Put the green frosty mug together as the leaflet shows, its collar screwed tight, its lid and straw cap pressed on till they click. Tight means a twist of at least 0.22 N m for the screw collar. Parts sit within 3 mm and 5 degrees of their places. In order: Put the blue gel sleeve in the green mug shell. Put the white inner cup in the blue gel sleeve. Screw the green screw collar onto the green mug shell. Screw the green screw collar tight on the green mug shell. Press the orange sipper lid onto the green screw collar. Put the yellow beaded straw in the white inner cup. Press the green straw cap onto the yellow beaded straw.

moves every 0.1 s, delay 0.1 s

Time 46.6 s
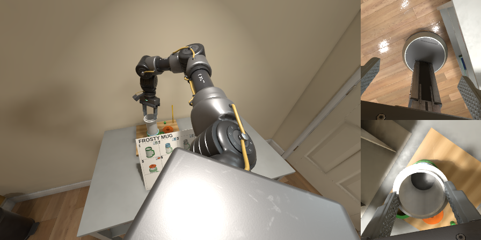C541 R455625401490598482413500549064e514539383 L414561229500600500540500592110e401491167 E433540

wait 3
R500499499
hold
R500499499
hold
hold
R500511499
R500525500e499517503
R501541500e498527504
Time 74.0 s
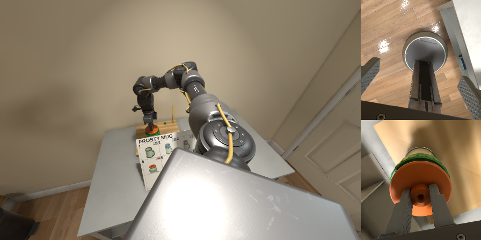C541 R455648401500600500498500600025e508556385 L414562229500600500540500592110e400492167 E433540

R500502500
R501503499
R501505499
R501505499
R500505500
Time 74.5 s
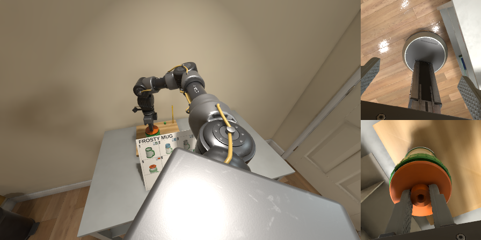C541 R455649400500600500498500600025e508556384 L414562229500600500540500592110e400492167 E433540

R500505500
R500506500
R500506500
R500506500
R500508500
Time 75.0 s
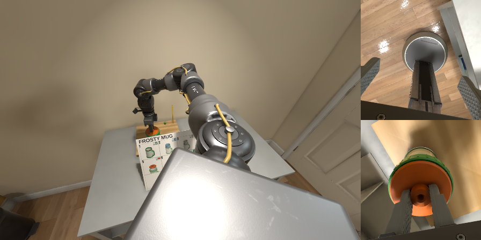C541 R455651400501600500498500600025e508557385 L414562229500600500540500592110e400492167 E433540

R500510500
R500512500
R499501501
R500501501
hold
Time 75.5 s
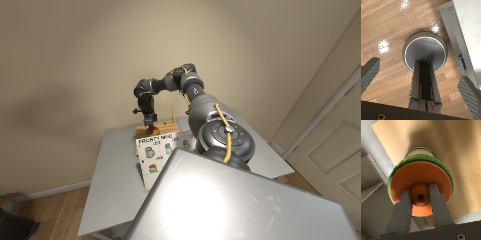C541 R455651401500600500498500600025e507558385 L414562229500600500540500592110e400492168 E433540

hold
hold
hold
hold
R500501501500500500518
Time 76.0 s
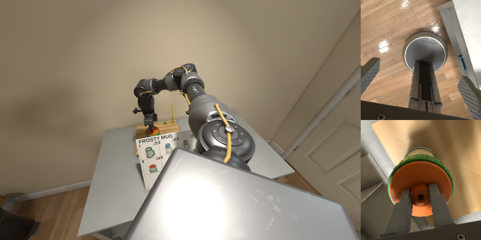C541 R455651400500600500498500600025e508558385 L414562229500600500540500592110e400492167 E433540

R500501500
hold
hold
R500499500500499499500
R501490500500497496500
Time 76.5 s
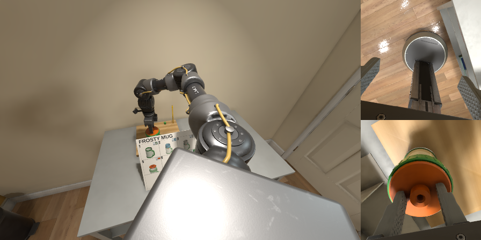C541 R455651400500600500498500600042e508557384 L414562229500600500540500592110e400492167 E433540

R503478503500493493500e486484497
R510468517501485491500e484474496
R519466533502477490493
R527470550503469490500
R533476561504463490500
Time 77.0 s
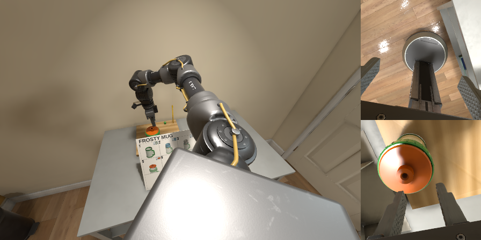C541 R460639408512599503475500597041e504549384 L414562229500600500540500592110e401491167 E433540

R535483567505459491500
R536487569506458491500
R535490570508458492500
R534493569509461493500e513509504
R532499565507469496500e509520504
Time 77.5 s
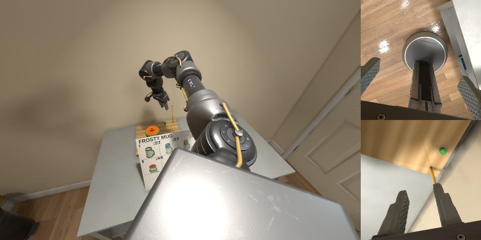C541 R476632439517596522421501561036e504546383 L414562229500600500540500592110e401491167 E433540

R530507559504477498500e495528502
R522515541502487500500
R512518524501494500500
R503512509
hold
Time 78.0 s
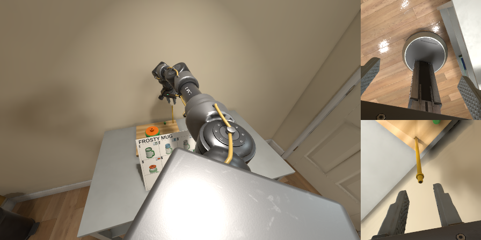C541 R486637459512595529407500537036e501557383 L414562229500600500540500592110e400492167 E433540

hold
hold
hold
hold
R499510500
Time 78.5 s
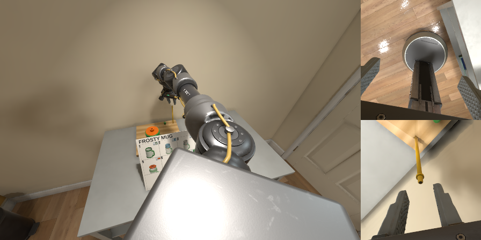C541 R486638460512595530407500538036e500559383 L414562229500600500540500592110e400492167 E433540

R499518500
R499520499
R500514500500500500465
R500507500
hold
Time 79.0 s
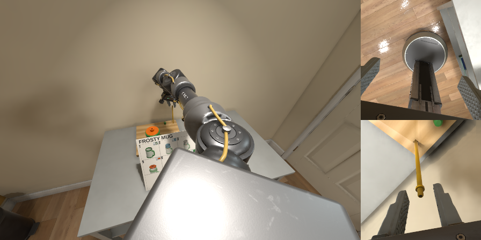C541 R486644460512595530407500538036e498563382 L414562229500600500540500592110e400492167 E433540

R500500500
hold
hold
hold
hold
R500490500500499500500
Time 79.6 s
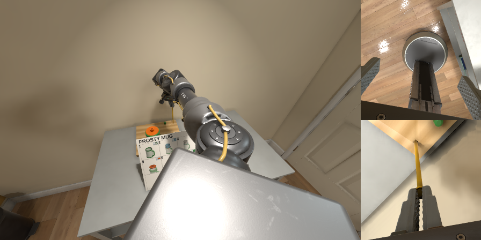C541 R486645460512595530407500538007e497564382 L414562229500600500540500592110e400492167 E433540

R499478499500497500500
R498463494500494500500
R496454486500491500500
R491451472500487500500
R487453459500484500500
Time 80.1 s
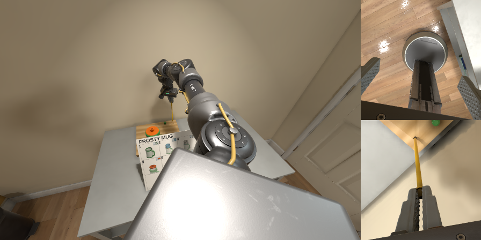C541 R485631457510594531404500529007e506554384 L414562229500600500540500592110e400492167 E433540

R482459448499482500500
R479463442499480500500
R477468439499480500500e529486497
R477471437499479500500e521478495
R478474436499480499500e512473494
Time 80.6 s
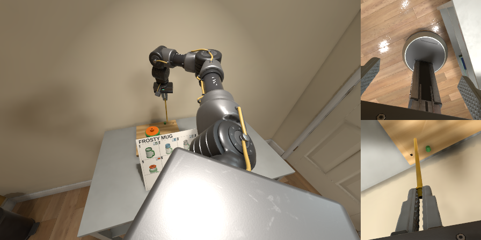C541 R475612432499594534400500499007e528544384 L414562229500600500540500592110e400492167 E433540

R479476433499480499500e506471493
R478478432499482499500e499471493
R478481432498484500500e493472493
R479487437498488499500e486475494
R481494442498492499500e481478495
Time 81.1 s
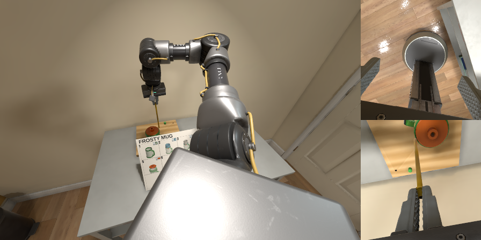C541 R465601401490594532405500469007e531531381 L414562229500600500540500592110e400492167 E433540

R486504457e481486497
R492512475e486494499
R497512490499500500500
R500507497
hold
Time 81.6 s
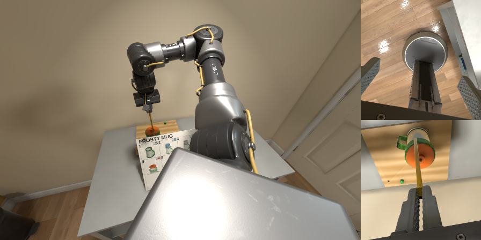C541 R460603387489594531407500464007e524525380 L414562229500600500540500592110e400492167 E433540

hold
hold
hold
hold
R499500500
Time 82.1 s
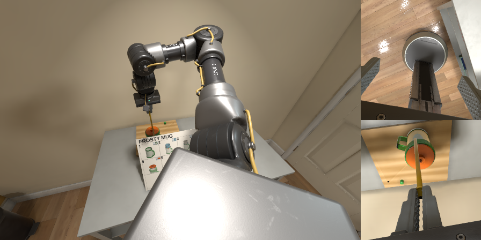C541 R460604387489594531407500464007e524525380 L414562229500600500540500592110e400492167 E433540

hold
hold
R500499499
hold
hold
R500492500
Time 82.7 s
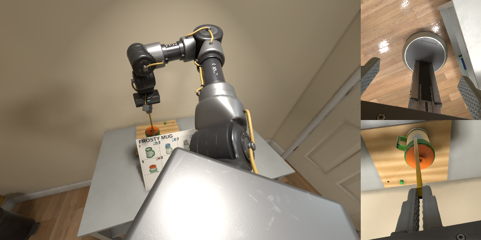C541 R460603387489594531407500464007e524525380 L414562229500600500540500592110e400492167 E433540

R499485502
R496479511
R493480521
R489486530500499500500
R487496533
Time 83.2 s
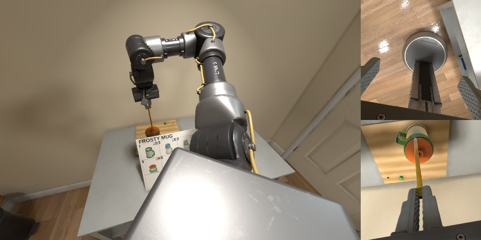C541 R458597390488595530407500464007e524523379 L414562229500600500540500592110e400492167 E433540

R490505527
R494509516
R498508506
hold
R501500499
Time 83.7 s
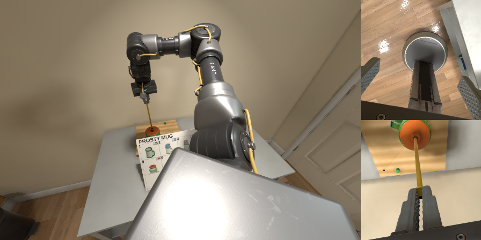C541 R455598400488595530407500464007e522524379 L414562229500600500540500592110e400492167 E433540

hold
hold
R499501500
R499503500
R499505500
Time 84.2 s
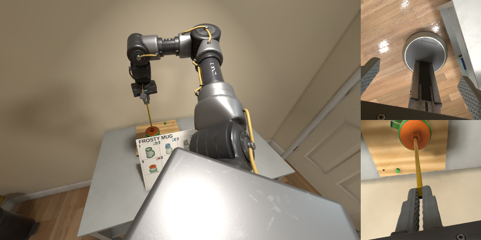C541 R455598400488595530407500464007e522524379 L414562229500600500540500592110e400492167 E433540

R500505500
R500505500
R500505499
R500505499
hold
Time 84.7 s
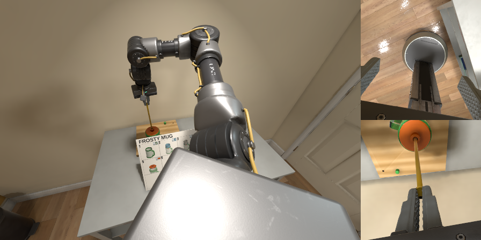C541 R455601401488594531407500464007e522525380 L414562229500600500540500592110e400492167 E433540

hold
hold
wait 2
R501499500
hold
hold
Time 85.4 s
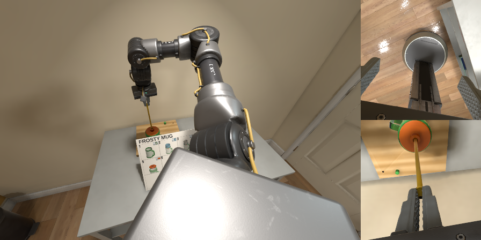C541 R455601400488594531407500464007e522526380 L414562229500600500540500592110e400492167 E433540

R500500500
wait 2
R500510500
R500522500e497506502
R501537500e497516505
R501545500e497527508
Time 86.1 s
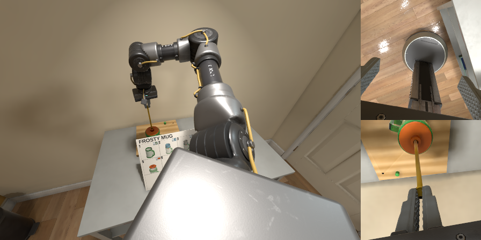C541 R455606401488594531407500464007e521527380 L414562229500600500540500592110e400492167 E433540

R501551500e496535509
R501552500e496536508
R501547500e497531506
R501539500e499528505
R501527500e499520503
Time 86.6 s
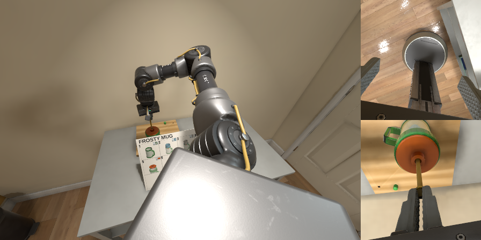C541 R455630400489595530407500464007e519541384 L414562229500600500540500592110e400492167 E433540

R500517499500500500517e500514502
R500508499e501507501
Re500501500
hold
hold
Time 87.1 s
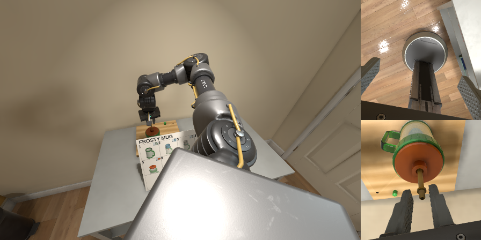C541 R455636401489595530407500464024e519547385 L414563229500600500540500592110e400492167 E433540

hold
hold
hold
R501490499494507498500
R503482500489514497500
R505482511485524497500
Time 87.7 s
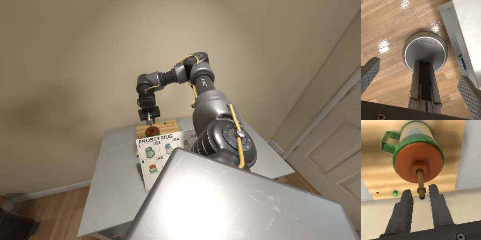C541 R455635400490595529406500466024e518546384 L414562229500600500540500592110e400492167 E433540

R509494523484532497522
R511508534484542499500
R512518539484550501500
R511524539485555505500
R509524537486557507500
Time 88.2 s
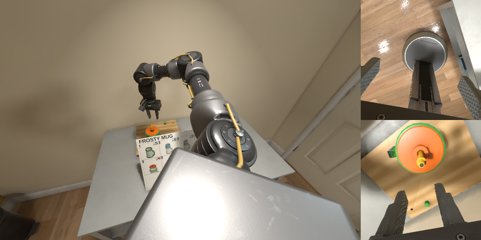C541 R459634411501600505402500522045e511547384 L414562229500600500540500592110e400492167 E433540

R507524535488558510500
R505523534490558512500
R505525535493557514500
R505526538495557515500
R506528540498558516500e538524502
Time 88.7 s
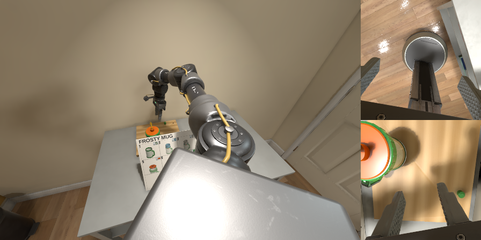C541 R462646428481598492461500592046e509559385 L414562229500600500540500592110e400492167 E433540

R507529542501558516500
R508532543505558516500
R508536545508557515500
R509542541507550510500
R508545533504538505500
